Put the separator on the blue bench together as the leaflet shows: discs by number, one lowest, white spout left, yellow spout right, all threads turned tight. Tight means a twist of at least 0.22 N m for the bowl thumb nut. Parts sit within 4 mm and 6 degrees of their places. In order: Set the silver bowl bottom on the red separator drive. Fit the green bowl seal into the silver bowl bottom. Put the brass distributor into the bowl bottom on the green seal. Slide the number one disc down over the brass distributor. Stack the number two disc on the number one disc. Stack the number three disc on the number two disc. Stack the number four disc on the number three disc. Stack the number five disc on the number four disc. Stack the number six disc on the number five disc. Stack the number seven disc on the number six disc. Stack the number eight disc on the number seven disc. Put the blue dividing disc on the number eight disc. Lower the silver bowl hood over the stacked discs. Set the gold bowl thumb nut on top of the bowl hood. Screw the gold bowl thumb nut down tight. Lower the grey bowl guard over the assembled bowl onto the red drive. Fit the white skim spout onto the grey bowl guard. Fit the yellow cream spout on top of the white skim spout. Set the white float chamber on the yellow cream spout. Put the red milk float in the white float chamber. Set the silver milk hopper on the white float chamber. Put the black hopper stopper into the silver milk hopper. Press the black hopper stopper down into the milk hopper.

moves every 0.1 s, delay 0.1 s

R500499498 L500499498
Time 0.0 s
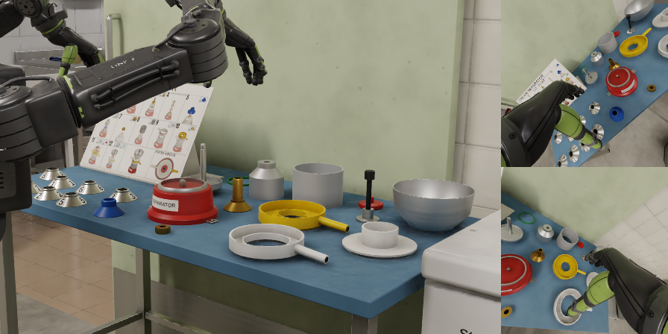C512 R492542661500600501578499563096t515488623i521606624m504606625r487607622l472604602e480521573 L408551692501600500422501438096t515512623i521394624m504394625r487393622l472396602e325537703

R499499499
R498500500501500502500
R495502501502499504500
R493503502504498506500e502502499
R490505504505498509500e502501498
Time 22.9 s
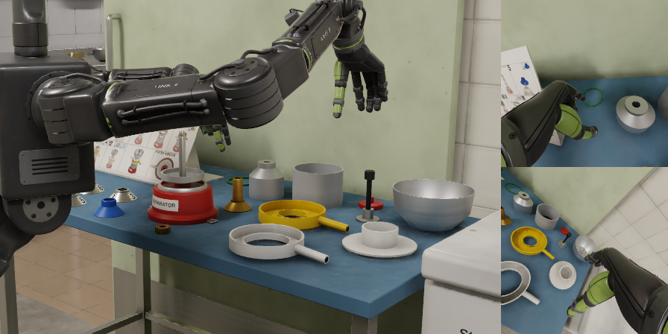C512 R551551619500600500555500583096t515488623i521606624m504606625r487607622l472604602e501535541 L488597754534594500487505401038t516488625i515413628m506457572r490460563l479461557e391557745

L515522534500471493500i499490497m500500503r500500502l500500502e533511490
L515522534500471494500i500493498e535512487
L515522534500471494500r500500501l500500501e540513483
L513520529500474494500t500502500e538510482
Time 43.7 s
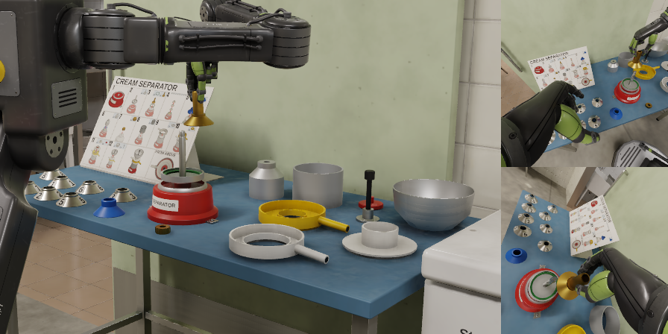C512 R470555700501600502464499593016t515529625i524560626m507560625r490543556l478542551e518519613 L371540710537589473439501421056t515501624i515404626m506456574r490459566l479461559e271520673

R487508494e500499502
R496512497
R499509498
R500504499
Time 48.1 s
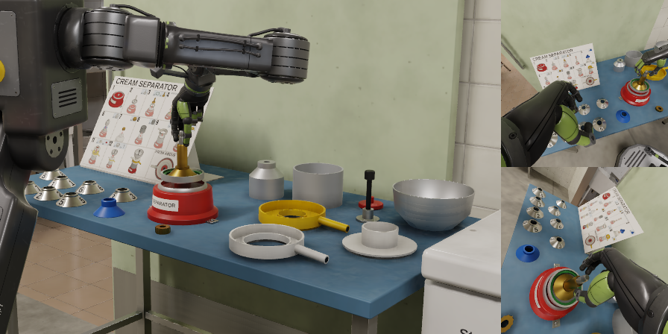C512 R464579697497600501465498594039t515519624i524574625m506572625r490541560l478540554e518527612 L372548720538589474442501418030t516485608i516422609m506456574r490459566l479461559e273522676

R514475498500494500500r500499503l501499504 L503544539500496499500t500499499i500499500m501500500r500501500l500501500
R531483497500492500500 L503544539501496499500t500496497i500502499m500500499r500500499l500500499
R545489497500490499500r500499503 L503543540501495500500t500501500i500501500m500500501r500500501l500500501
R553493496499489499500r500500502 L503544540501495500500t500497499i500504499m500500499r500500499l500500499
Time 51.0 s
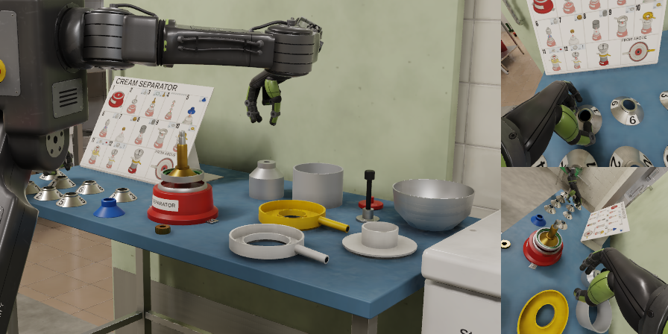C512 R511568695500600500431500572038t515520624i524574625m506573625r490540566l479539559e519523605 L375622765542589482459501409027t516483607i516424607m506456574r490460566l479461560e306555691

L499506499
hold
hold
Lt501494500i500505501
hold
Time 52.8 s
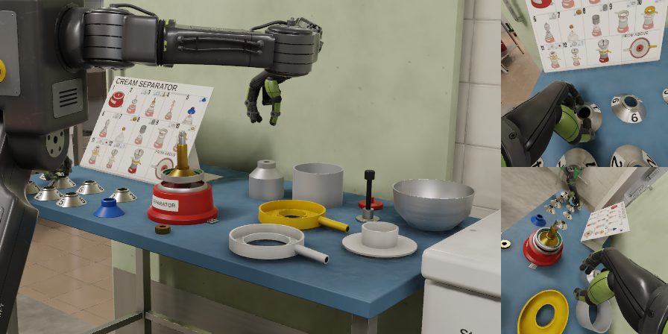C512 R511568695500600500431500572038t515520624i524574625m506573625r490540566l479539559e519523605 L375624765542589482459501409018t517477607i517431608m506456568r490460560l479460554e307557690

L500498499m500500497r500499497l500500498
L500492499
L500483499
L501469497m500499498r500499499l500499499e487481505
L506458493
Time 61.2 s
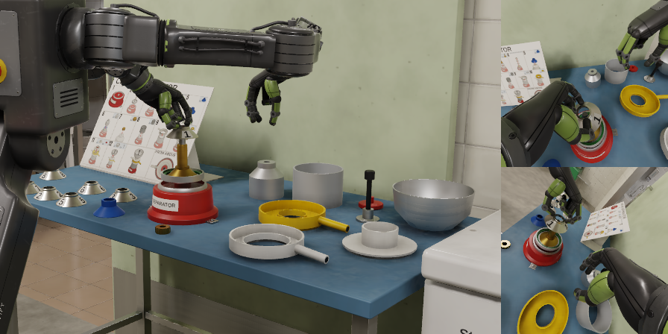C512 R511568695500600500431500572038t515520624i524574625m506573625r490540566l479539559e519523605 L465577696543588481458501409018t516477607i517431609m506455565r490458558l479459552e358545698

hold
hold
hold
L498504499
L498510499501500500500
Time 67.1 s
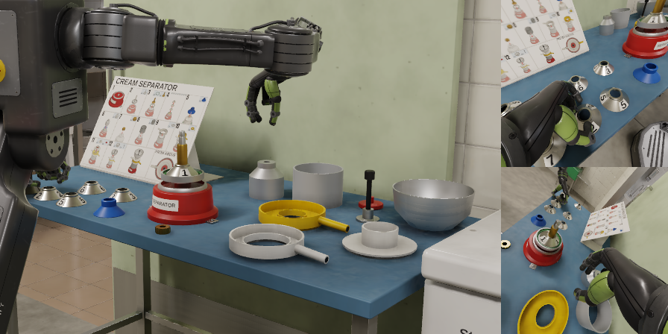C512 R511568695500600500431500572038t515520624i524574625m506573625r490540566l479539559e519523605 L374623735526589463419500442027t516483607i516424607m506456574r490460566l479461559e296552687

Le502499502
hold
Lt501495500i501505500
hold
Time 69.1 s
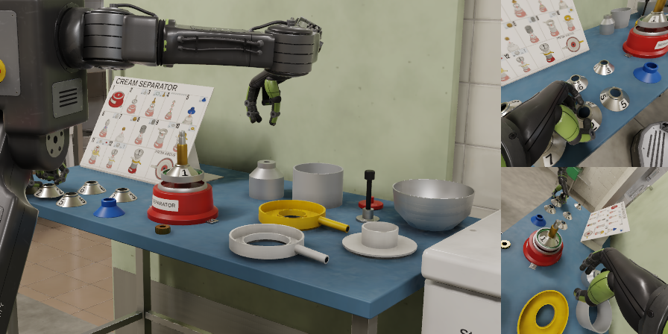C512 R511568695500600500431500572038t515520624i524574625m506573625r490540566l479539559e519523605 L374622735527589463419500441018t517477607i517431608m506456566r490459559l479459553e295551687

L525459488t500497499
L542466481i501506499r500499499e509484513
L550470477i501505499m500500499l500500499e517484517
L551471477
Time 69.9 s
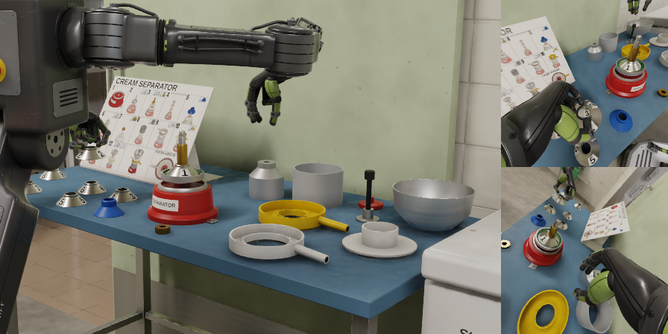C512 R511568695500600500431500572038t515520624i524574625m506573625r490540566l479539559e519523605 L407593721527589463419501442018t517477607i517432608m506455564r490458557l478459552e304537697

L550471477l500500501e541483516
L550471477e543486513
L550471477
L550471478
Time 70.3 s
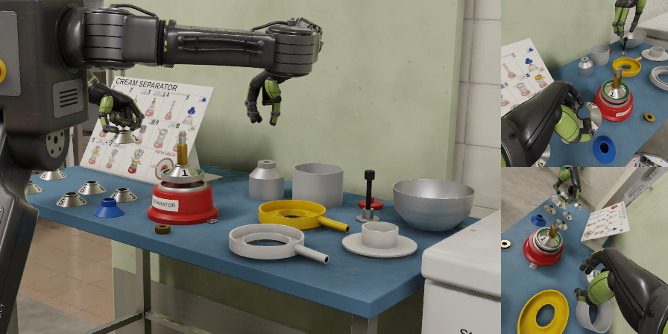C512 R511568695500600500431500572038t515520624i524574625m506573625r490540566l479539559e519523605 L430581711528589463418501442018t517477607i517432608m506455565r490458558l478459553e321531704

L550470478
L549472477
L545477479e547485497
L538486482
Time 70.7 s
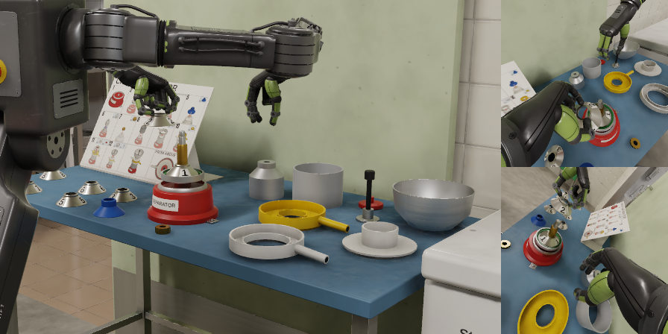C512 R511568695500600500431500572038t515520624i524574625m506573625r490540566l479539559e519523605 L453569701528589463418501442018t517477607i517432608m506455565r490458558l478459553e342526706

L522507489
L507524496
L499527499t499497498
L498518500t499498498
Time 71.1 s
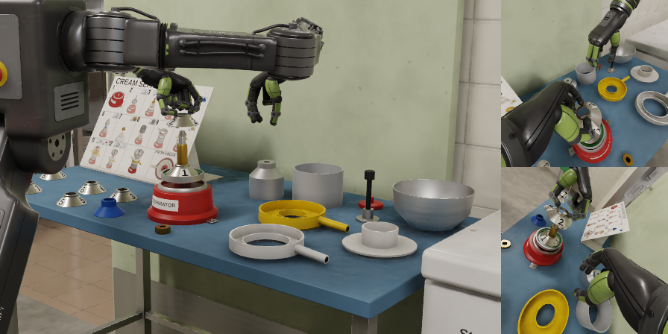C512 R512568694500600500431500572038t515520624i524574625m506573625r490540566l479539559e519524605 L465571696527589463418501442018t517477607i517432608m506455565r490458558l478459553e354526704

L498509500
L499504499
hold
hold
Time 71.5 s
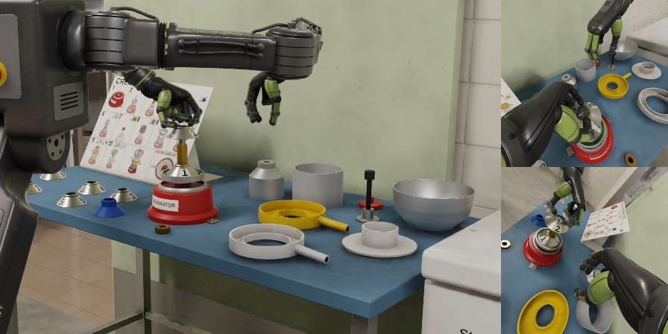C512 R511568695500600500431500572038t515520624i524574625m506573625r490540566l479539559e519524605 L464577696528589463418501442018t517477607i517432608m506455565r490458558l478459553e354530703

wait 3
L498499499
hold
L498499499
hold
hold
L498505499
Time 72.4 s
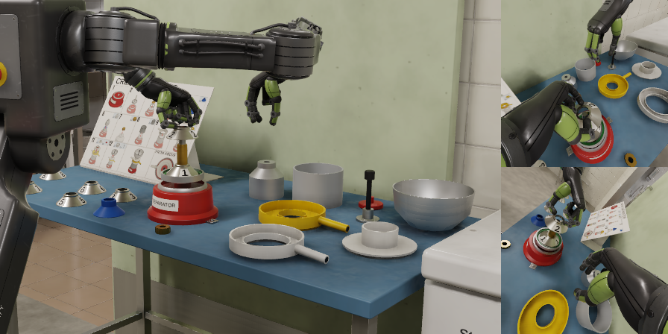C512 R511568695500600500431500572038t515520624i524574625m506573625r490540566l479539559e519524605 L464577696528589463418501442018t517477607i517432608m506455565r490458558l478459553e354530704

L498512498501500500500
L498517498
L499518498
L499520499
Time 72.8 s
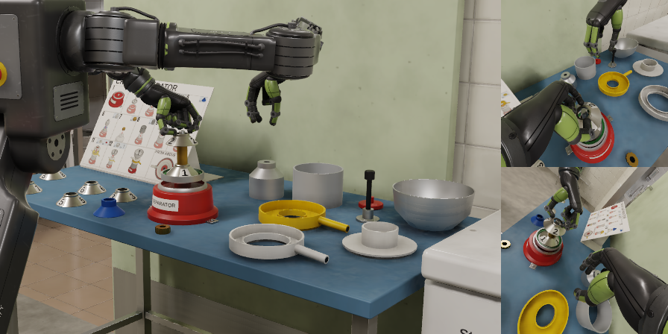C512 R511568695500600500431500572038t515520624i524574625m506573625r490540566l479539559e519524605 L464582696528589464418502442018t517477607i517432608m506455565r490458558l478459553e354533703

L499520500
L498522499
L498523499
L499518499e504508497
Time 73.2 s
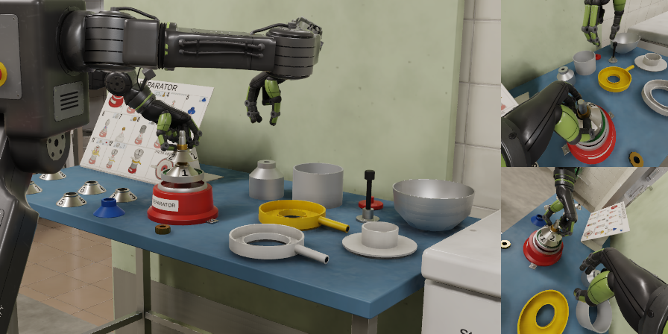C512 R511568695500600500431500572038t515520624i524574625m506573625r490540566l479539559e519524605 L464591696528589464418502442018t517477607i517432608m506455565r490458558l478459553e354539702

L499511499
L499504499
hold
hold
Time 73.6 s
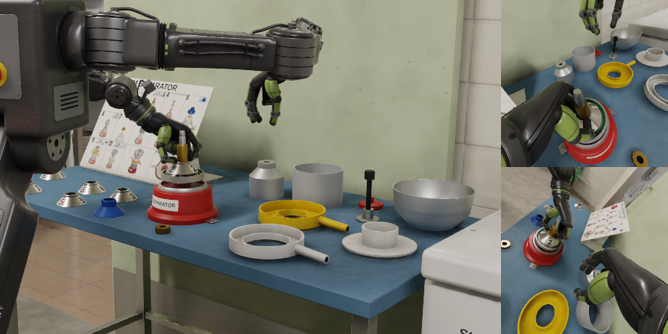C512 R511568695500600500431500572038t515520624i524574625m506573625r490540566l479539559e519524605 L464597696528589464418502442018t517476607i517432608m506455565r490458558l478459553e355541701

L499498500t500498499i501504498
L499497500t500499500i500501500
L499496499t500501500i500499500
L498495499t499504500i499497500
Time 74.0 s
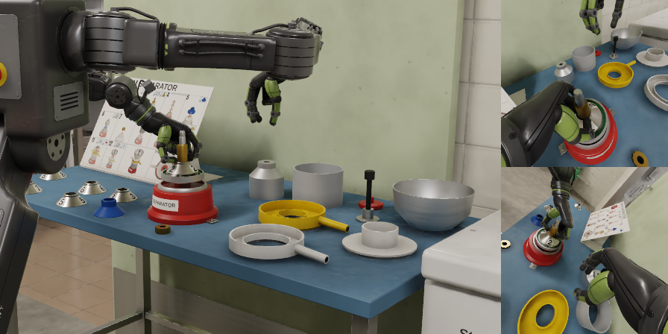C512 R511568695500600500431500572038t515520624i524574625m506573625r490540566l479539559e519524605 L464597696528589464418502442018t517476607i517432608m506455565r490458558l478459553e355541701

L498492499t499506500i499494500
L499486499t499503500m500501503r500500502l500500502
L499472499i500497499m500501505r500502503l500501504
L498459499t500501500i500497499m500500506r500503504
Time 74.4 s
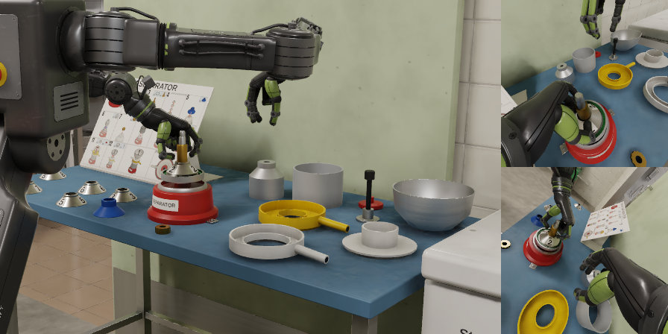C512 R511568695500600500431500572038t515520624i524574625m506573625r490540566l479539559e519524605 L464594696528589464418502442025t516481607i516426609m506456566r490458558l478459553e354539701

L498456499m500500505r500502504e500474505
L497463501m500500504l501500502
L490484507r500500502
L481506515r500500502
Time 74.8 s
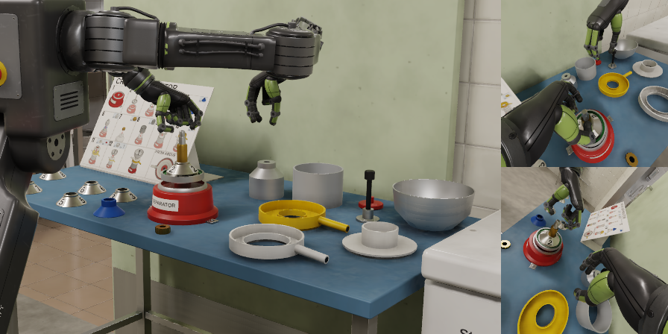C512 R511568695500600500431500572038t515520624i524574625m506573625r490540566l479539559e519524605 L464577696528589464419502442027t516482607i516424608m506456573r490461563l478460557e353530704

L471522523l500500501
L464529529r500499502
L461533531l500501501e471516500
L462534532e473515498
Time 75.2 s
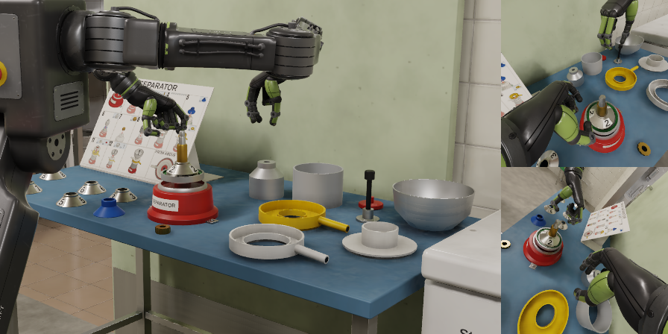C512 R511568695500600500431500572038t515520624i524574625m506573625r490540566l479539559e519524606 L453585706528589464419502442027t516482607i516423608m506456574r490460565l478460559e342534705

L462533532
L462533531
L462533532
L463532531500500500500
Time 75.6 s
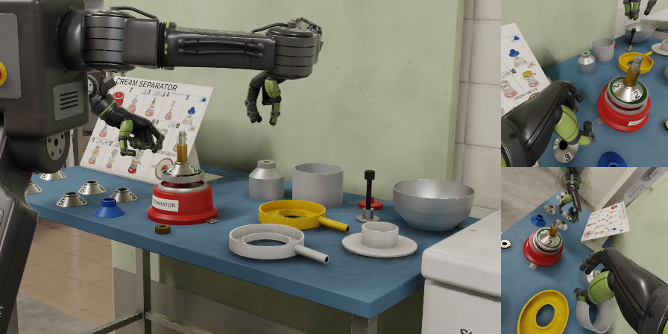C512 R511568695500600500431500572038t515520624i524574625m506573625r490540566l479539559e519524605 L436600720528589464419502442027t516482607i516423608m506456574r490460566l478461559e331542703

L469531525
L477528518500500500500
L488521509
L496515502
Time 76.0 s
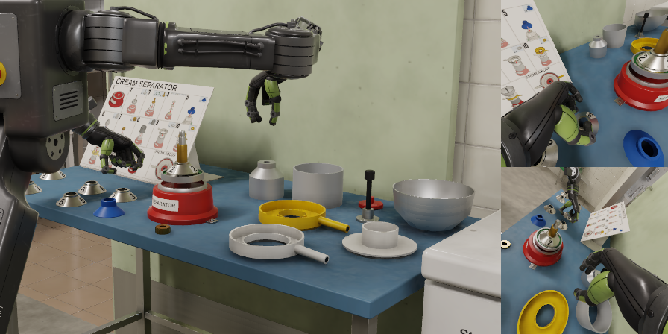C512 R511568695500600500431500572038t515520624i524574625m506573625r490540566l479539559e519524605 L423614732527589464419501441027t516482607i516423608m506456574r490460566l478461559e326551699

L500508499
hold
L499500499
hold
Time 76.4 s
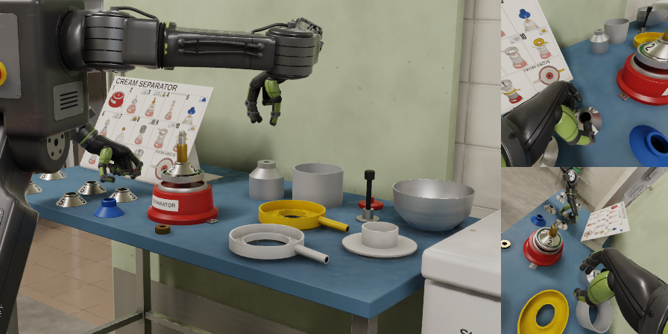C512 R511568695500600500431500572038t515520624i524574625m506573625r490540566l479539559e519524605 L422618733527589464419501442027t516482607i516423608m506456574r490460566l478461559e327554698

hold
hold
L499505499
L499511499e505505498
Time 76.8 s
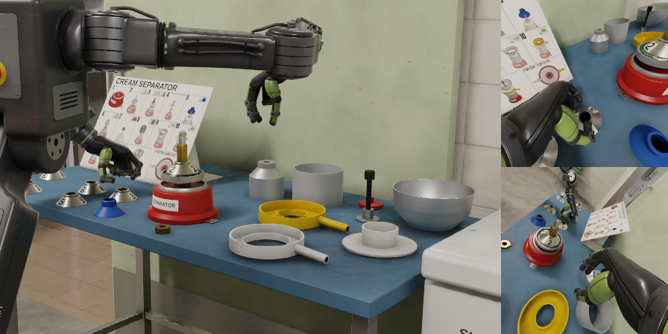C512 R511568695500600500431500572038t515520624i524574625m506573625r490540566l479539559e519524605 L422619732527589464419501441027t516482607i516423608m506456574r490460566l478461559e327554698

L499513499e506506498
L499511499e506506497
L499506499e504504498
hold
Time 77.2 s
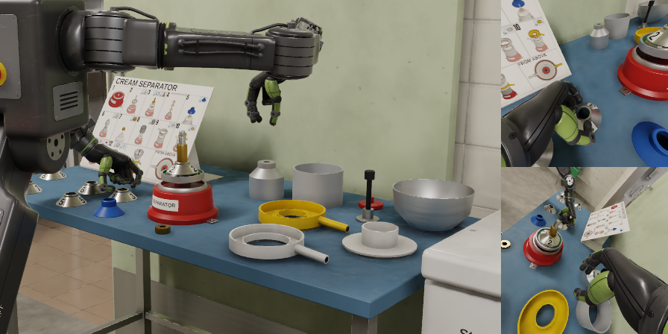C512 R511568695500600500431500572038t515520624i524574625m506573625r490540566l479539559e519524605 L422624732527589464419501442027t516482607i516423608m506456574r490460566l478461559e329557697

hold
Lt501495500i501505500
hold
Li500505500
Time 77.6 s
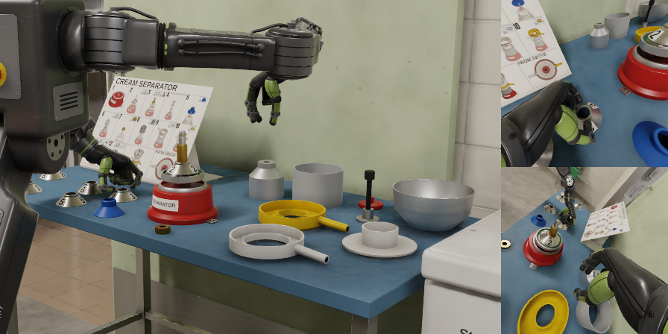C512 R511568695500600500431500572038t515520624i524574625m506573625r490540566l479539559e519524605 L422625732527589464419501441023t517480607i517426608m506456574r490460566l478461559e329557697

Li500505500
Li500505500
Lt500499500i501505500
Lt500497500i501505500
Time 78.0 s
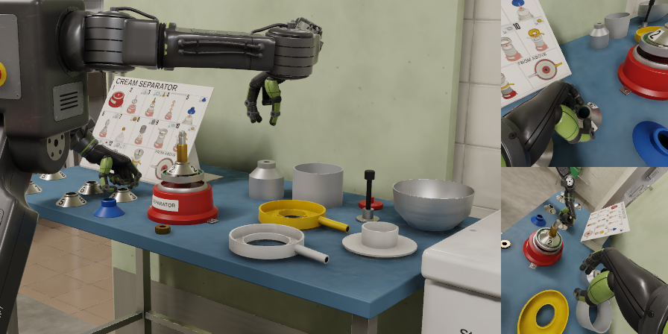C512 R511568695500600500431500572038t515520624i524574625m506573625r490540566l479539559e519524605 L422625732527589464419501441018t517477607i517432608m506456574r490460566l478461559e329557697

Lt500499499i500501499
Lt500496498i501504498m500500498r500500498l501500499
Lt500493497i501507496m500500497r500500497l501500497
Lt500492497m500500497r500500497
L499499499t500492497i501510496m500500497r500500497l501500497
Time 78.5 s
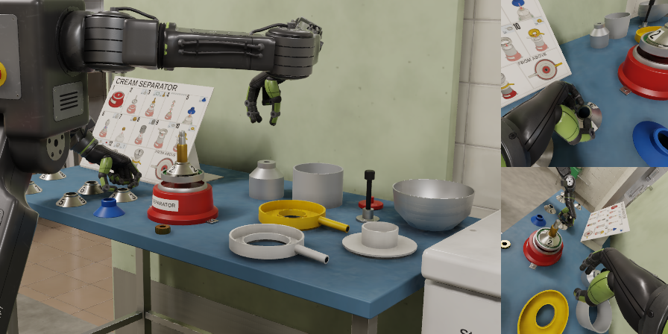C512 R511568695500600500431500572038t515520624i524574625m506573625r490540566l479539559e519524605 L422625732527589464419501441017t517477607i517432608m506456572r490460564l479461557e329557697

Lm500500497r500500497
Lm500500497r500500497l501499498
Lm500500497r500500497l500500498
hold
Lm500500497r500499497l500500498
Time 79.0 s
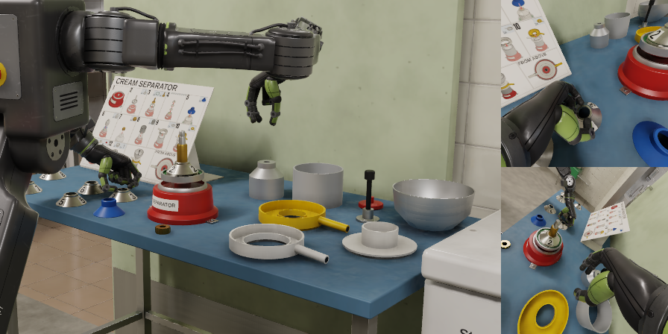C512 R511568695500600500431500572038t515520624i524574625m506573625r490540566l479539559e519524605 L422625732527589464419501441017t517477607i517432608m506456567r490460559l479461554e329557697

hold
Lm500500497l500499499
L500500499
Lm500499498r499499499l500499499
hold
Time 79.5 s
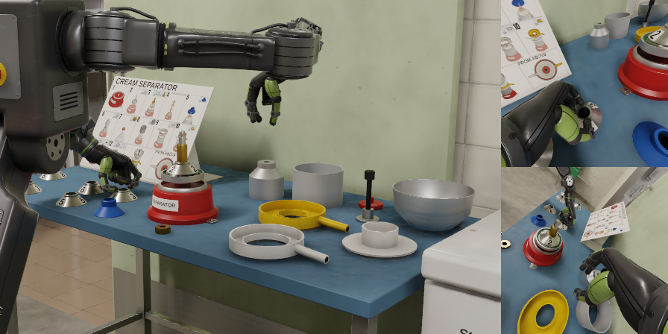C512 R511568695500600500431500572038t515520624i524574625m506573625r490540566l479539559e519524605 L422625732527589464419501441017t517477607i517432608m507456563r490459557l479460552e329557697

hold
L499493499r500498499l500499499
L498484499
L498468500
L500455499
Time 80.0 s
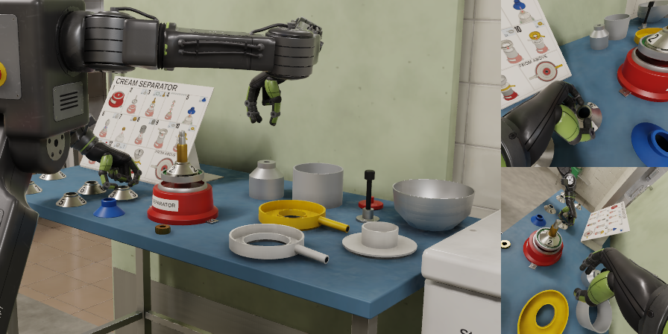C512 R511568695500600500431500572038t515520624i524574625m506573625r490540566l479539559e519524605 L422622732527589464419501441018t517477607i517432608m506455562r490457556l478458551e328555697

L506448493e494470512
L514447485e500468512
L524453477
L533460471
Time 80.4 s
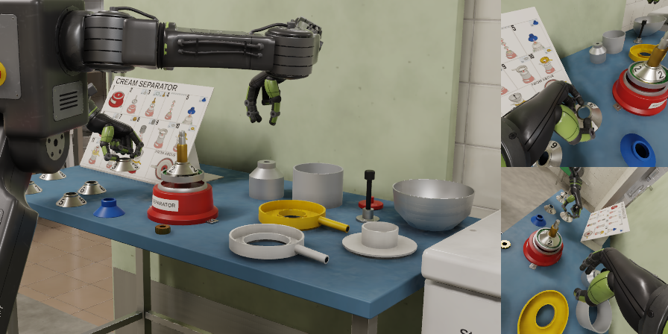C512 R511568695500600500431500572038t515520624i524574625m506573625r490540566l479539559e519524605 L425601730528589464419501441018t517477607i517432608m506455562r490457556l478458550e324543702

L536463468
L536463467
L535464467e528479504
L536464467e532476503
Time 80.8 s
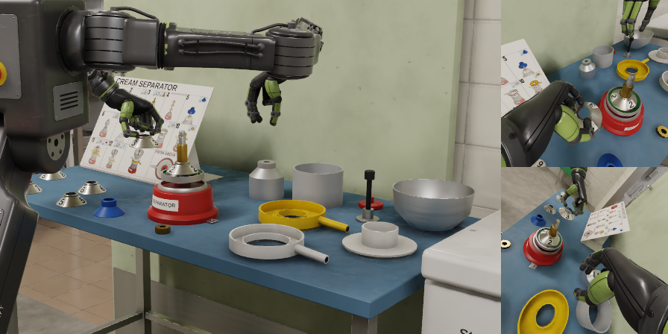C512 R511568695500600500431500572038t515520624i524574625m506573625r490540566l479539559e519524605 L441585716528589464419501442018t517477607i517432608m506455562r490457556l478458550e333533705

L536463468
L535465468
L531472472
L524487477
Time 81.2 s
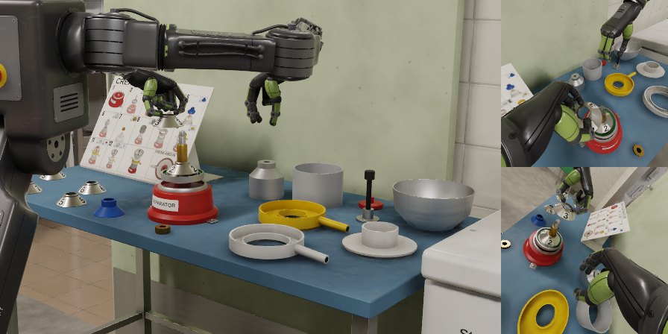C512 R511568695500600500431500572038t515520624i524574625m506573625r490540566l479539559e519525605 L457569703528589463419501442018t517477607i517432608m506455562r490457556l478458550e347524705

L513508487
L503524495
L498525499
L498516500500500499500e501507499
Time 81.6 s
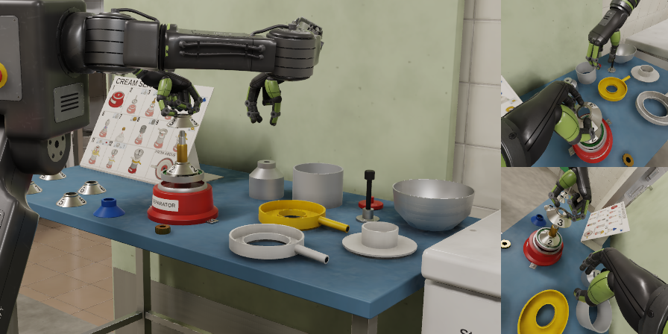C512 R511568695500600500431500572038t515520624i524574625m506573625r490540566l479539559e519525606 L465571696528589463419501442018t517477607i517432608m506455562r490457556l478458550e354525704

L499508500e502502499
L499503499e503503499
hold
hold
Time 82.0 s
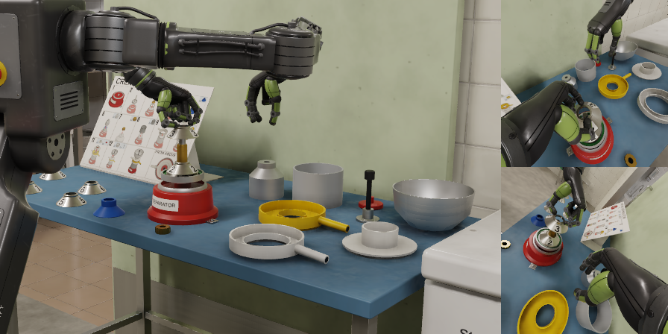C512 R511568695500600500431500572038t515520624i524574625m506573625r490540566l479539559e519524605 L465576696528589463419502442018t517477607i517432608m506455562r490457556l478458550e354527704

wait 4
L498498499
hold
hold
hold
L498505500
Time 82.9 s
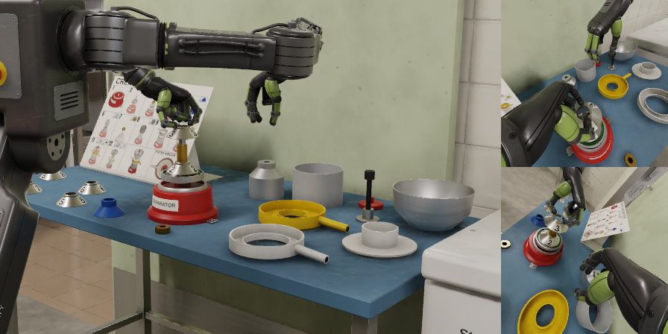C512 R511568695500600500431500572038t515520624i524574625m506573625r490540566l479539559e519524605 L464576696528589463419502442018t517477607i517432608m506455562r490457556l478458550e354527704

L498512500
L498517499
L498519499500500500500
L498520499
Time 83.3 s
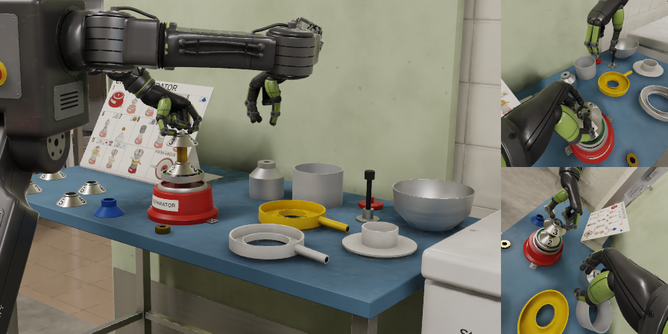C512 R511568695500600500431500572038t515520624i524574625m506573625r490540566l479539559e519524605 L464582696528589463419502442018t517477607i517432608m506455562r490457556l478458550e354530703

L499519499
L499520499
L499522499e504510497
L499517499
